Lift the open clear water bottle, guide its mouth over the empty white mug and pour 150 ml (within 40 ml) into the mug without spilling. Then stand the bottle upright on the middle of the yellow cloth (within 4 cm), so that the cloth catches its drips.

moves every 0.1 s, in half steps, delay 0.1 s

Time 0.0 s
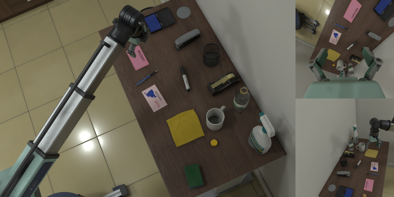C567 R448838445498600507551495586096e434789423

hold
R503502497499496498500
R507502496499492496500
R516504494498482494500
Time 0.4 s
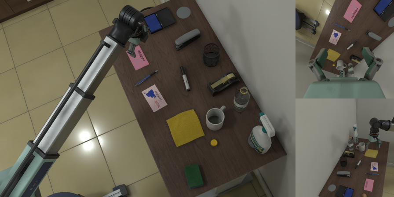C567 R448838445498600507551495586096e434789423

R523506490496474490500
R531508487494466487500
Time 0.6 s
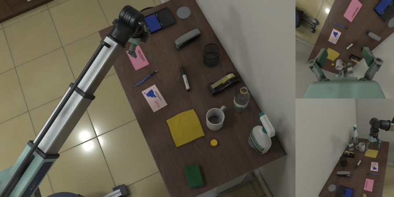C567 R449838444500600507548494588096e434789422

R537510484494458484500
R541512483493454482500
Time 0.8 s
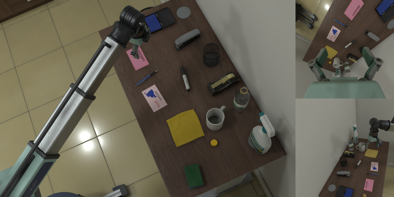C567 R451839443502600505540494591096e435790422

R545512482490452482500
R545514482490452482500
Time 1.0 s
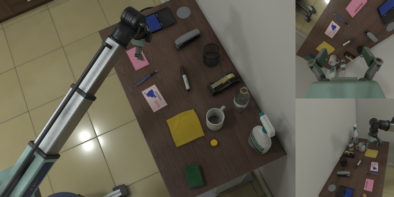C567 R454839442506600504529494596096e436790422

R545512482488450484500
R547512481487450482500
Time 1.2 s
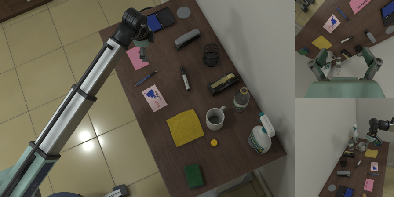C567 R458841441510599502516496599096e437791421

R547512478486450483500
R548514479486452483500
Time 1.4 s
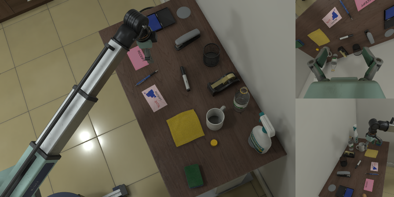C567 R462842439514599501502499600096e438793421

R548514479484452485500
R548514479481452485500
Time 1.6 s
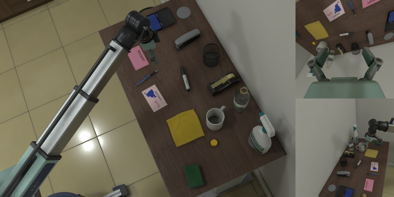C567 R465842438519598499489503599096e439794420

R547516481481452485500
R547516481480454486500
